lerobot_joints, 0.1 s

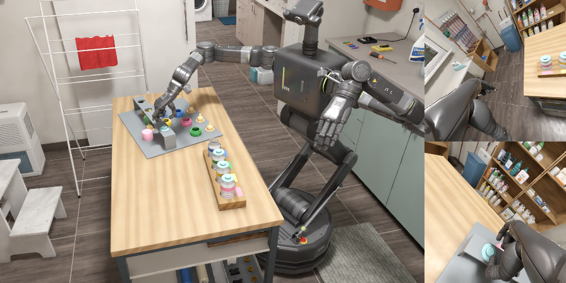R joints 94 54 -91 93 -118 65 -126, 587 -299 135, 0 0 -100, 99 -14 0, 21, tips 16 22 107, 17 72 108, 7 44 74, -10 40 66, -21 40 59. L joints 96 88 -53 125 85 -99 48, 350 395 318, 0 0 -100, -97 -25 0, 96, tips 15 12 123, 21 -106 124, 4 -106 125, -13 -107 122, -28 -104 102. Torso joints 274. Base. Camera 1201 979 950, -47 -69 -55, -82 57 -2
{"right_j1.pos": 93.8, "right_j2.pos": 54.0, "right_j3.pos": -91.2, "right_j4.pos": 93.3, "right_j5.pos": -118.5, "right_j6.pos": 65.2, "right_j7.pos": -126.3, "right_grip.pos": 22, "right_thumb_x.pos": 16.4, "right_thumb_y.pos": 21.5, "right_thumb_z.pos": 106.6, "right_index_x.pos": 16.6, "right_index_y.pos": 71.7, "right_index_z.pos": 108.0, "right_middle_x.pos": 6.5, "right_middle_y.pos": 44.0, "right_middle_z.pos": 74.0, "right_ring_x.pos": -9.8, "right_ring_y.pos": 40.5, "right_ring_z.pos": 65.7, "right_little_x.pos": -21.2, "right_little_y.pos": 39.6, "right_little_z.pos": 59.0, "left_j1.pos": 96.5, "left_j2.pos": 88.1, "left_j3.pos": -52.9, "left_j4.pos": 125.3, "left_j5.pos": 84.7, "left_j6.pos": -98.9, "left_j7.pos": 47.7, "left_grip.pos": 100, "left_thumb_x.pos": 15.1, "left_thumb_y.pos": 12.0, "left_thumb_z.pos": 123.1, "left_index_x.pos": 21.1, "left_index_y.pos": -105.7, "left_index_z.pos": 124.2, "left_middle_x.pos": 4.0, "left_middle_y.pos": -106.2, "left_middle_z.pos": 125.3, "left_ring_x.pos": -12.5, "left_ring_y.pos": -106.9, "left_ring_z.pos": 121.5, "left_little_x.pos": -28.1, "left_little_y.pos": -104.4, "left_little_z.pos": 102.2, "t1.pos": 273.9, "forward.pos": 0.0, "left.pos": 0.0, "turn_left.pos": 0.0}

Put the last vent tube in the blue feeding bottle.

{"right_j1.pos": 93.7, "right_j2.pos": 54.6, "right_j3.pos": -91.0, "right_j4.pos": 91.8, "right_j5.pos": -117.9, "right_j6.pos": 64.7, "right_j7.pos": -127.8, "right_grip.pos": 22, "right_thumb_x.pos": 16.3, "right_thumb_y.pos": 21.5, "right_thumb_z.pos": 106.6, "right_index_x.pos": 16.6, "right_index_y.pos": 71.7, "right_index_z.pos": 107.5, "right_middle_x.pos": 6.5, "right_middle_y.pos": 44.0, "right_middle_z.pos": 74.1, "right_ring_x.pos": -9.8, "right_ring_y.pos": 40.4, "right_ring_z.pos": 65.2, "right_little_x.pos": -21.3, "right_little_y.pos": 38.6, "right_little_z.pos": 60.0, "left_j1.pos": 96.5, "left_j2.pos": 88.0, "left_j3.pos": -53.0, "left_j4.pos": 125.3, "left_j5.pos": 84.6, "left_j6.pos": -99.0, "left_j7.pos": 47.7, "left_grip.pos": 100, "left_thumb_x.pos": 15.1, "left_thumb_y.pos": 12.0, "left_thumb_z.pos": 123.1, "left_index_x.pos": 21.1, "left_index_y.pos": -105.6, "left_index_z.pos": 124.2, "left_middle_x.pos": 4.0, "left_middle_y.pos": -106.2, "left_middle_z.pos": 125.3, "left_ring_x.pos": -12.5, "left_ring_y.pos": -106.9, "left_ring_z.pos": 121.5, "left_little_x.pos": -28.1, "left_little_y.pos": -104.4, "left_little_z.pos": 102.2, "t1.pos": 273.9, "forward.pos": 0.0, "left.pos": 0.0, "turn_left.pos": 0.0}
